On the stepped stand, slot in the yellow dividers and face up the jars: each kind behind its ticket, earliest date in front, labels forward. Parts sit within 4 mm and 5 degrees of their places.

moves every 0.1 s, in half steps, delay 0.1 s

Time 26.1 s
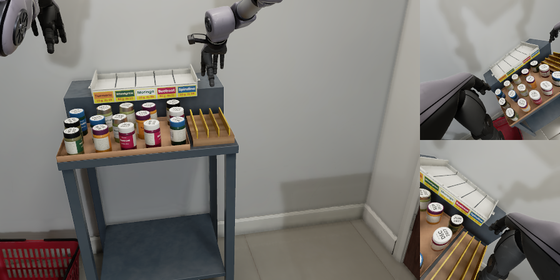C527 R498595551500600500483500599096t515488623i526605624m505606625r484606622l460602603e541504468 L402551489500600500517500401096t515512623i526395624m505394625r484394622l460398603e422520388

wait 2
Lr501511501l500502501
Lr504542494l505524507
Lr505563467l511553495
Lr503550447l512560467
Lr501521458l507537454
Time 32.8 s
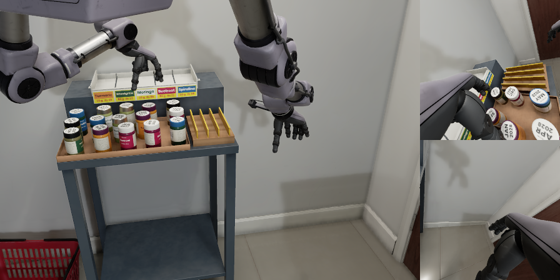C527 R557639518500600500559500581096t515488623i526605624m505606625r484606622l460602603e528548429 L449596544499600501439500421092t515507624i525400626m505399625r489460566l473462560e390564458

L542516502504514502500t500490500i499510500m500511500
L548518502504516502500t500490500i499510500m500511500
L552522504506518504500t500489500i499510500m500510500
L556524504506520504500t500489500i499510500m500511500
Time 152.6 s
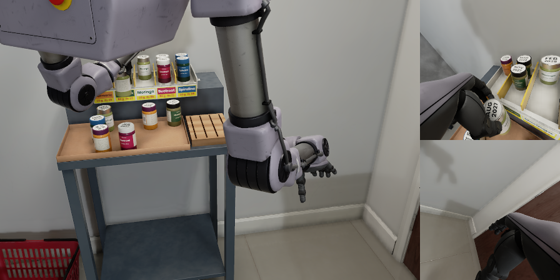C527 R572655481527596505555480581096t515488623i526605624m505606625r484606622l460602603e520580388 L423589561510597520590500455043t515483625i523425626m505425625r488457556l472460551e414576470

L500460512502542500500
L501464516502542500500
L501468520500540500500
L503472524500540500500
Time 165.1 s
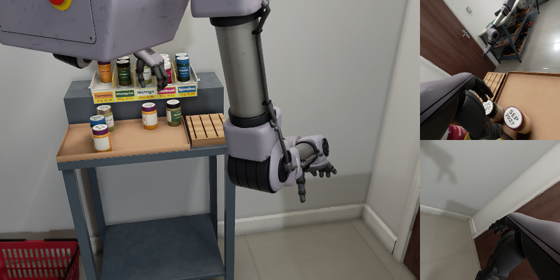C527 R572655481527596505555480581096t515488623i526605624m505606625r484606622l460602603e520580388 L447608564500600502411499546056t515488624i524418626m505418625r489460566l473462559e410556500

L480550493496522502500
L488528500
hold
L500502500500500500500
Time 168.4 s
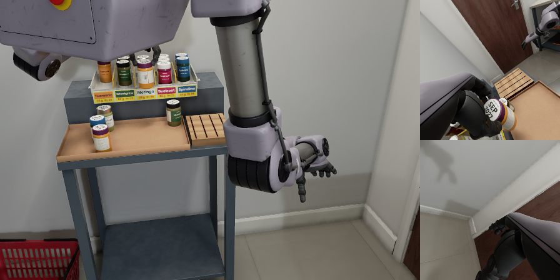C527 R572655481527596505555480581096t515488623i526605624m505606625r484606622l460602603e520580388 L444583562500600500403500477042t515483624i523425626m505425625r488457556l472460551e389561490

L498456502500458500500t502486498i499507499
L496458502500458500500t501487498m500506498
L492460504500458500500t501486498
L490466506500460500500
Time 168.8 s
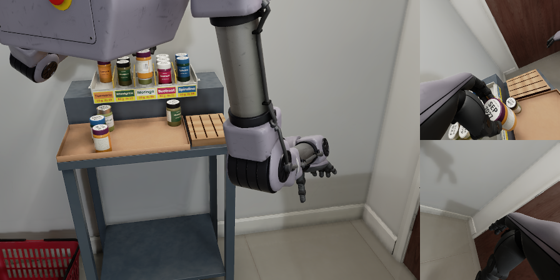C527 R572655481527596505555480581096t515488623i526605624m505606625r484606622l460602603e520580388 L443574563500600500414500449043t515483624i523425626m505425625r488457556l472460551e387562489

L486470509500460500500
L483474513500458500500
L479478515500458500500
L475484517500458500500
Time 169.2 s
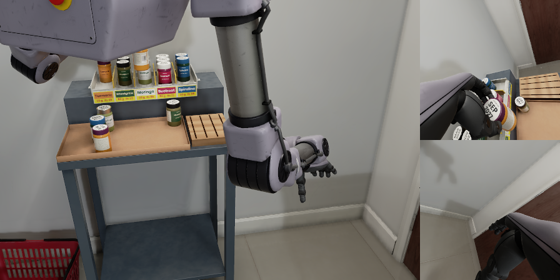C527 R572655481527596505555480581096t515488623i526605624m505606625r484606622l460602603e520580388 L440568565500600500433500426043t515483624i523425626m505425625r488457556l472460551e388562489

L471490519500460500500
L467494521500460500500
L465496523500460502500
L465498525500460502500
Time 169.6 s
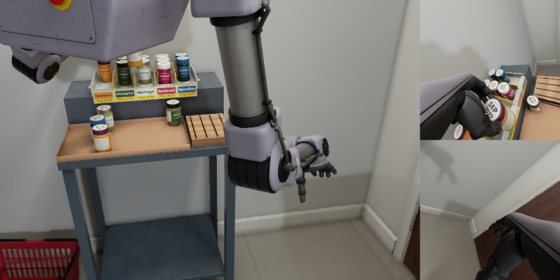C527 R572655481527596505555480581096t515488623i526605624m505606625r484606622l460602603e520580388 L434566569501600500457500410043t515483624i523425626m505425625r488457556l472460551e388562489

L463498528500458502500
L461500526500458500500
L459500526502460500500
L459500526502460502500
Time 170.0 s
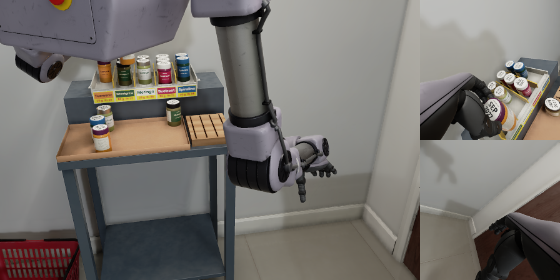C527 R572655481527596505555480581096t515488623i526605624m505606625r484606622l460602603e520580388 L426566574501600500485500401043t515483624i523425626m505425625r488457556l472460551e390562490

L461500528500460502500
L461500528500458500500
L459498528500458500500
L459498526500458502500
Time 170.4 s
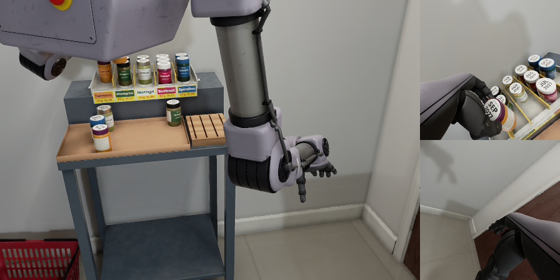C527 R572655481527596505555480581096t515488623i526605624m505606625r484606622l460602603e520580388 L418566580501600500514500401043t515483624i523425626m505425625r488457556l472460551e392561492

L463498526500460502500
L463500526500460502500
L463500526500458500500
L465504523500458500500
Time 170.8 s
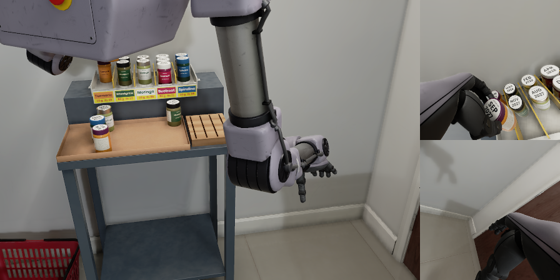C527 R572655481527596505555480581096t515488623i526605624m505606625r484606622l460602603e520580388 L410566585500600500542500409043t515483624i523425626m505425625r488457556l472460551e395559495

L467506521500458502500
L471510517500460502500
L473514515500460500500
L475520513500460500500
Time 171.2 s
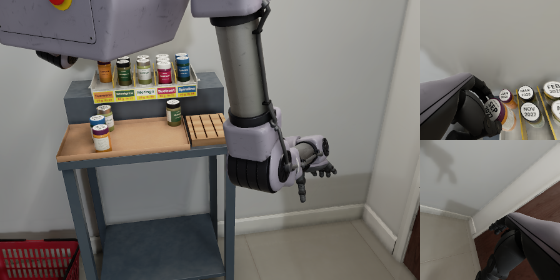C527 R572655481527596505555480581096t515488623i526605624m505606625r484606622l460602603e520580388 L403568589500600500567500425043t515483624i523425626m505425625r488457556l472460551e400556499

L480522511500462502500
L490516504500476502500
hold
hold
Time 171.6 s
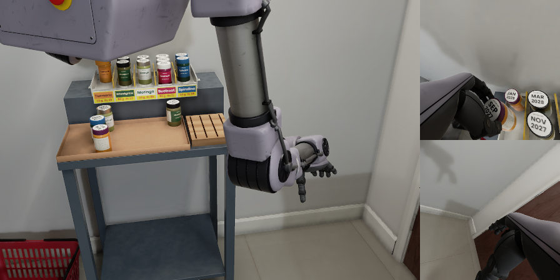C527 R572655481527596505555480581096t515488623i526605624m505606625r484606622l460602603e520580388 L400571591500600500581500442043t515483624i523425626m505425625r488457556l472460551e404554502

hold
L496516502502484500500
L490532504502466500500
L492544504500458500500
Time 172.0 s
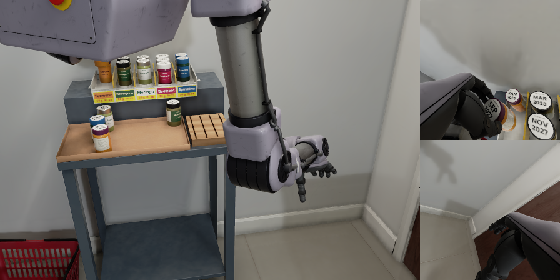C527 R572655481527596505555480581096t515488623i526605624m505606625r484606622l460602603e520580388 L399573591500600500585500448043t515483624i523425626m505425625r488457556l472460551e405554502

L498544506500458500500
L504548504500460500500
L504546504500462500500
L502542504500468500500
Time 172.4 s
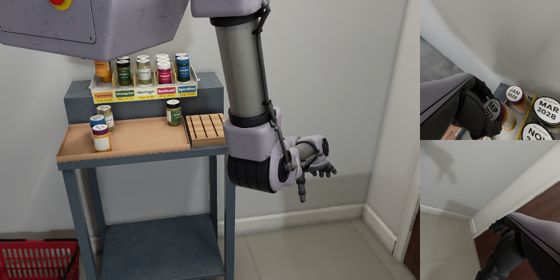C527 R572655481527596505555480581096t515488623i526605624m505606625r484606622l460602603e520580388 L399583592500600500597500474043t515483624i523425626m505425625r488457556l472460551e411551505

L500534504500474500500
L500518502
L500506500500496502500
hold
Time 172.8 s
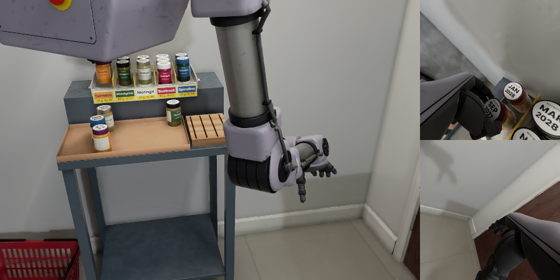C527 R572655481527596505555480581096t515488623i526605624m505606625r484606622l460602603e520580388 L399589592500600500599500489043t515483624i523425626m505425625r488457556l472460551e416547508

L500498500500500500500
hold
hold
L498508506502498500500
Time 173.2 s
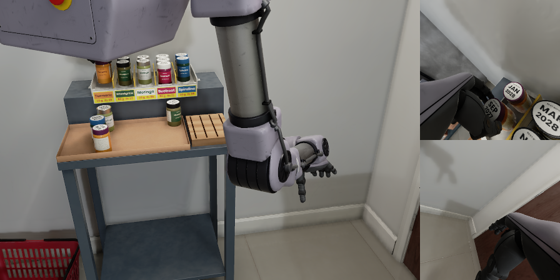C527 R572655481527596505555480581096t515488623i526605624m505606625r484606622l460602603e520580388 L399589592500600500599500489043t515483624i523425626m505425625r488457556l472460551e416547508

L498516510504494500500
L498516510
L498514506t500490498i500506499m500505499
L500512502t500496500i500502500m500502500
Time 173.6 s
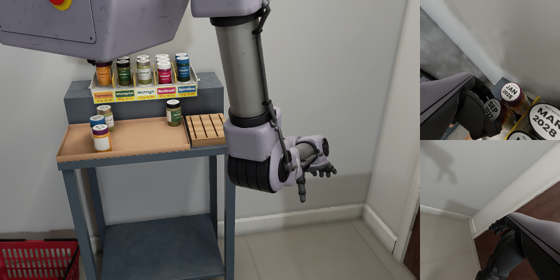C527 R572655481527596505555480581096t515488623i526605624m505606625r484606622l460602603e520580388 L399591594500600502600500492043t515483624i523425626m505425625r488457556l472460551e417546509

L500508500t500501500i500499500m500499500
hold
Li500499500m500499500
Lt500501500i500499500m500499500
L500498500t500503500i500497500m500497500
L500488500t501506500i501494500m500494500r500501503l500501502
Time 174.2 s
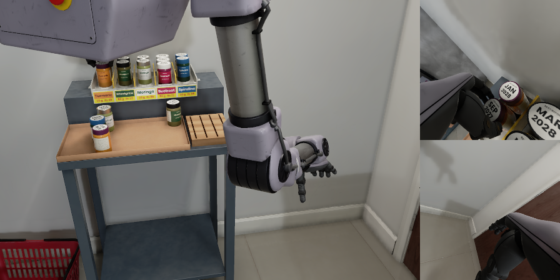C527 R572655481527596505555480581096t515488623i526605624m505606625r484606622l460602603e520580388 L399593594500600502600500492047t515485624i523423626m505424625r488457556l472460551e417546509

L500478498t500504500r500501505l501502505
L501476484504498500500t500501500i500497500r500501505l501502506
L505482466508496500500r500501505l500501505
L510496446512494500500r500501505l500500503
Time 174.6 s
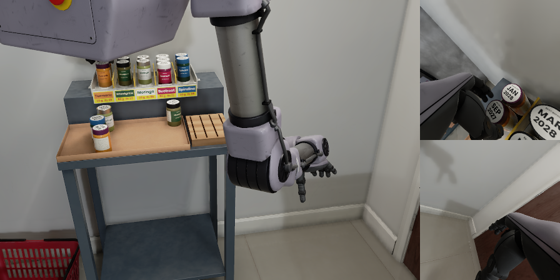C527 R572655481527596505555480581096t515488623i526605624m505606625r484606622l460602603e520580388 L399589593500600503600500492057t515489624i524418626m505418625r488459561l473462556e416547508

L517508435516492499500l500500502
L523522425518492499500
L525532419520492499500
L523542419520490501500
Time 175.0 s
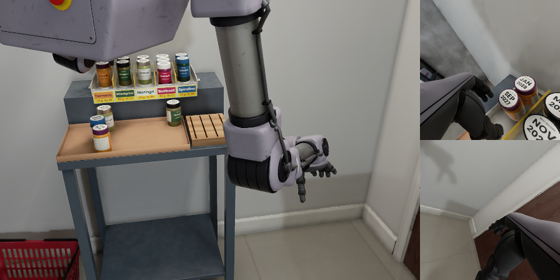C527 R572655481527596505555480581096t515488623i526605624m505606625r484606622l460602603e520580388 L402590581500599514600501497056t515489624i524417626m505418625r489460566l473462559e411561495

L519550423520490501500
L515558431520492499500
L509564438520492499500
L502568454518492499500
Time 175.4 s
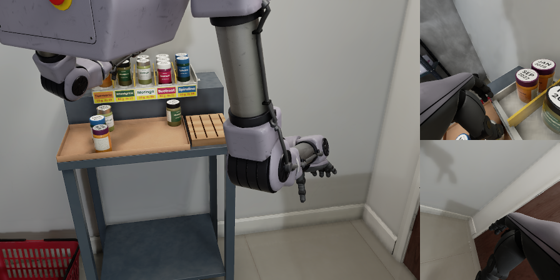C527 R572655481527596505555480581096t515488623i526605624m505606625r484606622l460602603e520580388 L406599566498596529600501503056t515489624i524417626m505418625r489460566l473462559e408573477

L497568466516494499500
L491562480514496499500
L490550488510498500500
L494530496506498500500
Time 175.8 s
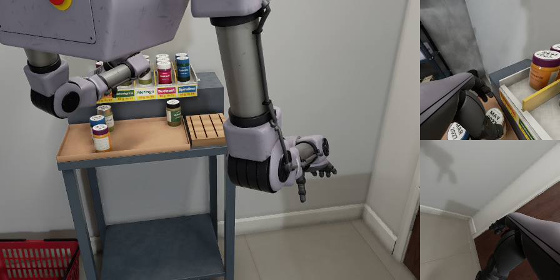C527 R572655481527596505555480581096t515488623i526605624m505606625r484606622l460602603e520580388 L405613558497592540600500508056t515489624i524417626m505418625r489460566l473462559e406578465

hold
hold
hold
hold
hold
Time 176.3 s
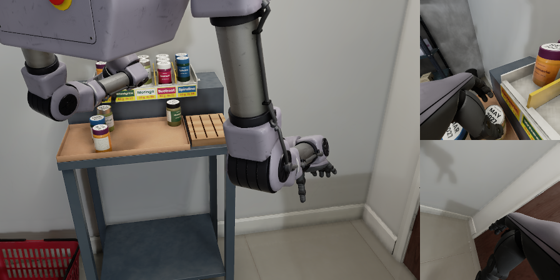C527 R572655481527596505555480581096t515488623i526605624m505606625r484606622l460602603e520580388 L405617558496591542600500509056t515489624i524417626m505418625r489460566l473462559e406578463

L500514502
L498530502t500498500i500501500m500502500
L498534500t500495500i500504500m500505500
L500528498m500505500
L500516500t500496500i500505500m500505500
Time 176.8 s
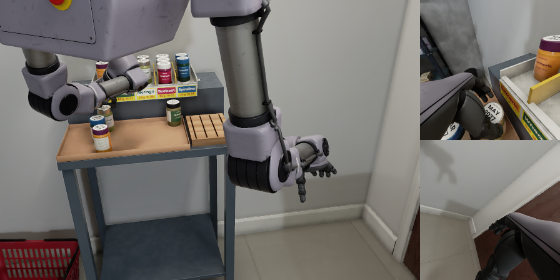C527 R572655481527596505555480581096t515488623i526605624m505606625r484606622l460602603e520580388 L404621558496591542600500509053t515487624i524419626m505420625r489460566l473462559e406578463

Lt500496500i499505500m500505500
Lt500494499i500504499m500503499
L500498500t502477495i499510498m500510497r500500498l500500498
L500484500t503464489i499516496m500517494r500500497
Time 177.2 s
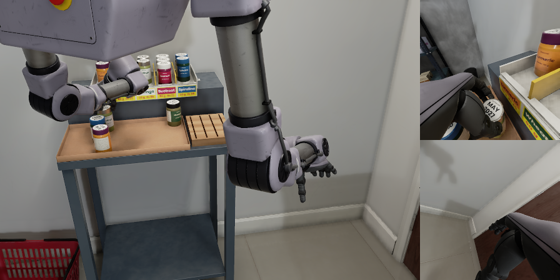C527 R572655481527596505555480581096t515488623i526605624m505606625r484606622l460602603e520580388 L405623558496591542600500509045t515484625i523424626m505424626r489460566l473462559e407578463

L502464500500502500500t503466490l500500497
L508442500500504500500t503469491i499517496m500518494r500500497
L516426497500506500500t503473493i499515497m500516495r500500497l500500498
L528410497500510500500t503477495i499512498m500513497l500500498
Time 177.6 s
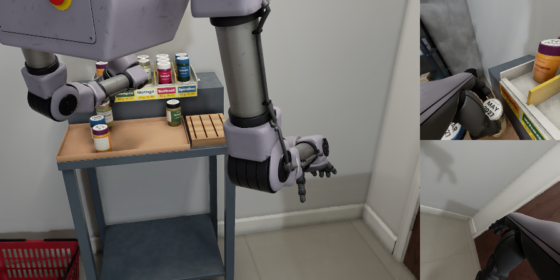C527 R572655481527596505555480581096t515488623i526605624m505606625r484606622l460602603e520580388 L405617558497591542600500507041t514481624i523425625m505424625r489460562l473462556e406578463

L538404500500512500500t502481496i499510498m500511497r500500497l500500498
L546398506500516500500t502485497i499508499m500509498l500499498
L553400514500516500500t501488498i500506499m500508498r500499497l500499498
L559408522500518500500t501489498m500507498l500499498
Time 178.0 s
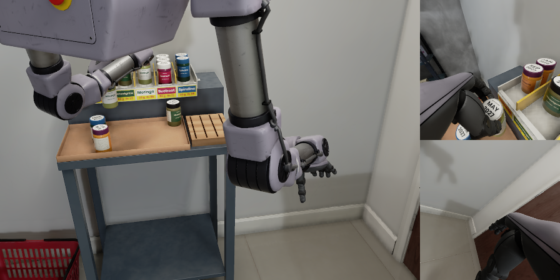C527 R572655481527596505555480581096t515488623i526605624m505606625r484606622l460602603e520580388 L412597558501591542600500499042t515482624i523425625m505424625r489459559l473462554e410578464

L567412533500520500500t501488498m500508498r500499498
L572430545500520500500t502485498i499508499m500509498r500499499l500499499
L570448557500520500500t502481497i499509499m500510498r500499499
L567470565500520500500t502480496m500511497r500499499l500499499
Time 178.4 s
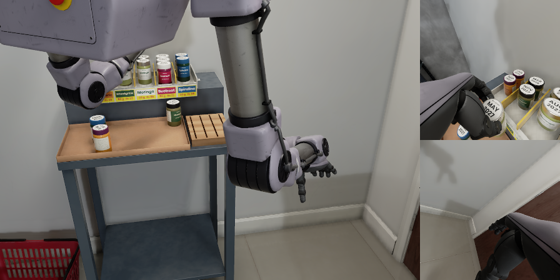C527 R572655481527596505555480581096t515488623i526605624m505606625r484606622l460602603e520580388 L426580564506591542599500486043t515483624i523425625m505424625r488458556l472461552e423574473

L557490570500518500500t502481496m500510497
L539514566502516500500t501483497
L520532559502516500500t501484497i499508498m500509497
L504544546502514500500i499507499m500509498
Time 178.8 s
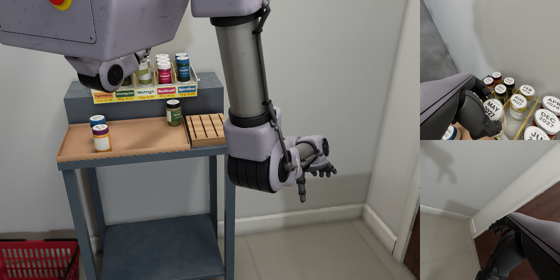C527 R572655481527596505555480581096t515488623i526605624m505606625r484606622l460602603e520580388 L438577578511591540596500473042t515482624i523425625m505425625r488457555l472460551e431567482

L493546532502510500500t501485498m500508498
L493534516
L496514504500502498500
hold
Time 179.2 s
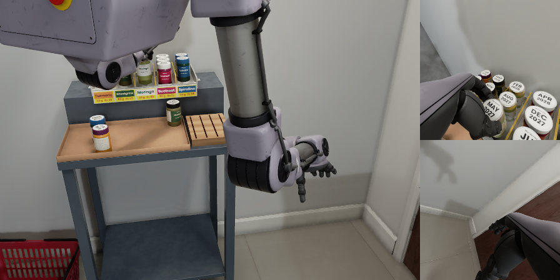C527 R572655481527596505555480581096t515488623i526605624m505606625r484606622l460602603e520580388 L438585585514591540594501466043t515483624i523425625m505425625r488457555l472460551e429567484

hold
L498510506498498502500t501486498i500506499
L498522510494498502500
L500532508m500507498
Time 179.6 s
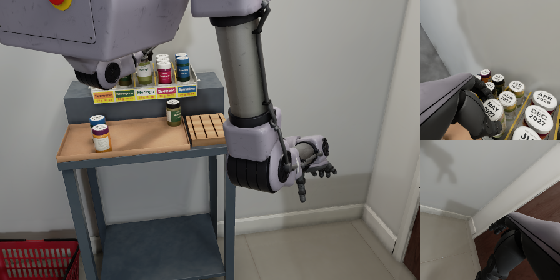C527 R572655481527596505555480581096t515488623i526605624m505606625r484606622l460602603e520580388 L438586585514591539594500466043t515483625i523425625m505425625r488457555l472460551e429567484

L500536504t501490499i500504500m500506499
L500530500t500497500i500501500m500502500
L500516498t500501500i500499500m500499500
L500504500
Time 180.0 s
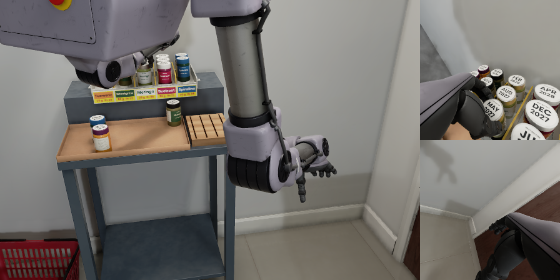C527 R572655481527596505555480581096t515488623i526605624m505606625r484606622l460602603e520580388 L438593587514592537594500466044t515483625i523425626m505424626r488457555l472460551e429566485

Li500499500m500499500
Lt500501500i500499500m500499500
L500498500t500503500i500497500m500497500
L500488500t500506500i501494500m500495500r500501503l500501502
L498478496t500504500r500501505l500501504
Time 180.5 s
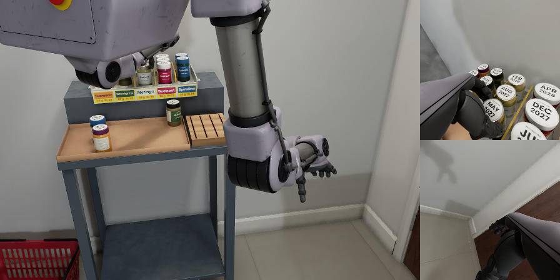C527 R572655481527596505555480581096t515488623i526605624m505606625r484606622l460602603e520580388 L438593587514592537594500466048t515486625i523423626m505422626r488457555l472460551e429567484

L489480482496500502500t500501500r500501506l500501504
L480490463490502504500r500501506l500501505
L473504439484504507500r500501505l500501504
L471514423482506507500r500501504l500501504
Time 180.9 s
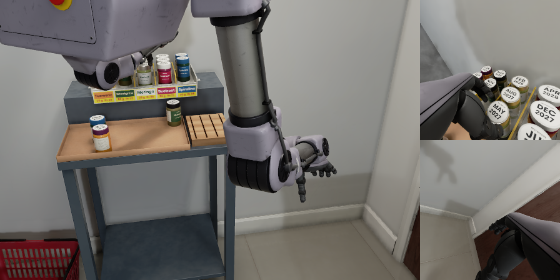C527 R572655481527596505555480581096t515488623i526605624m505606625r484606622l460602603e520580388 L436590583512593535594500466056t515489625i524418626m505418626r489459562l473461555e428568483

L468526411478508509500
L466534401476508509500
L464540399474508511500
L464544399473508513500
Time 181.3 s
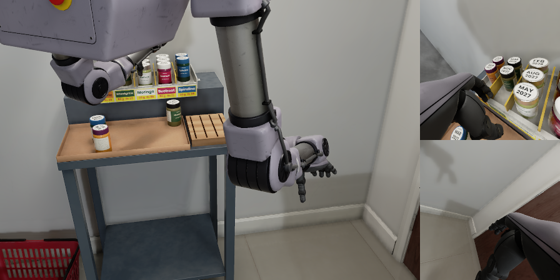C527 R572655481527596505555480581096t515488623i526605624m505606625r484606622l460602603e520580388 L429594565509597521592500461056t515489625i524418626m505418626r489460566l473462559e422574472

L466544401473508513500
L466546401473508513500
L464548399473508513500
L466548405475508513500
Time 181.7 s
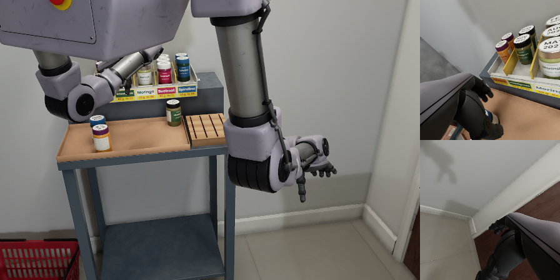C527 R572655481527596505555480581096t515488623i526605624m505606625r484606622l460602603e520580388 L422603544500600502590501456056t515489625i524418626m505418626r489460566l473462559e416579458

L468546411478506511500
L473542421480506511500
L477536435482504509500
L482528449486504507500
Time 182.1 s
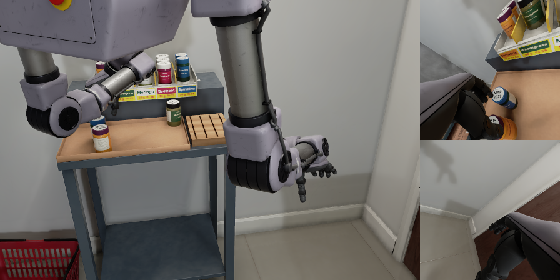C527 R572655481527596505555480581096t515488623i526605624m505606625r484606622l460602603e520580388 L415613524492599487587501451056t515489625i524418626m505418626r489460566l473462559e412582444

L489514472
hold
L500500500
hold
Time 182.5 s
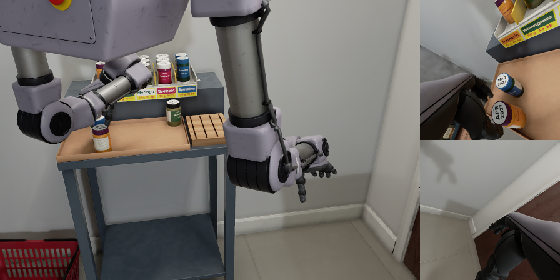C527 R572655481527596505555480581096t515488623i526605624m505606625r484606622l460602603e520580388 L412616517489598481586500450056t515489625i524418626m505418626r489460566l473462559e410582439

L500504500
L500516502
L500530502t500499500i500501500m500502500
L500532502t500495500i500505500m500505500
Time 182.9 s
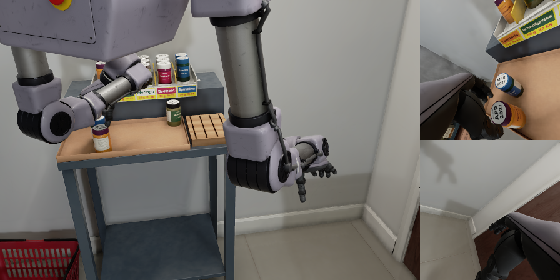C527 R572655481527596505555480581096t515488623i526605624m505606625r484606622l460602603e520580388 L412618517489597481586500450056t515489625i524418626m505418626r489460566l473462559e410582439

L500528500m500505500
L500516500500500500500t500496500i500505500m500506500
Lt500496500i500505500
Lt500499500i500501500m500501500
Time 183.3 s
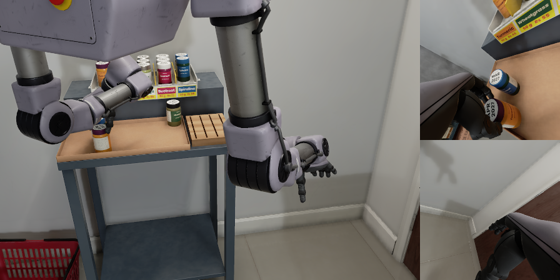C527 R572655481527596505555480581096t515488623i526605624m505606625r484606622l460602603e520580388 L412623517489597481586500450047t515485625i523422626m505423626r489460566l473462559e410582438

L500498500t501484498i499507499m500507498r500500499l500500499
L500484500t503469492i499513497m500513495r500500497l500500497
L500466500t503466490i499516496m500516494
L500452502500504500500t502473493i499514497m500514496r500500497
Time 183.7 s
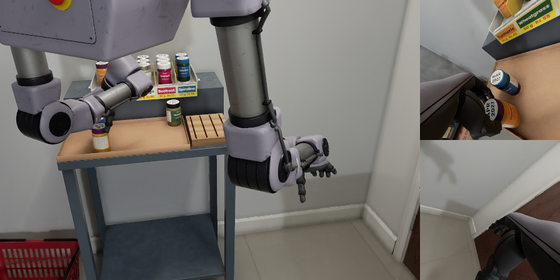C527 R572655481527596505555480581096t515488623i526605624m505606625r484606622l460602603e520580388 L412621517489597481586500450042t515482624i523425625m505425625r489460564l473462557e410582438

L500446500500508500500t502475494r500500497l500500498
L500440500500516500500t502480495i499512498m500512497l500500498
L502438498500522500500t502484497i499509499m500510498r500500497l500500498
L502438498500528500500t501487498i499507499m500508499l500499498
